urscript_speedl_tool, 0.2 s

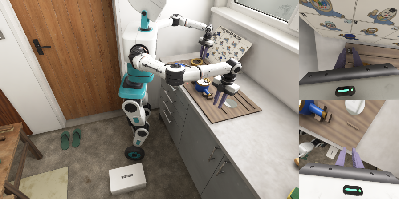R 410 694 726, 0 100 0, 61 0 -79, 23. L 507 779 1465, 0 100 0, 55 0 -84, 24. Base. Camera 1719, 1 67 74, 100 -2 0

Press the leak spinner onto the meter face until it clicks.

speedl(in_tool([0.000, 0.000, 0.000, 0.00, 0.00, 0.00]), a=5) # right
rq_move(208) # right
speedl(in_tool([-0.002, 0.000, 0.008, 0.00, 0.00, 0.00]), a=5) # left
rq_move(207) # left
set_base([0.000, 0.000, 0.00])
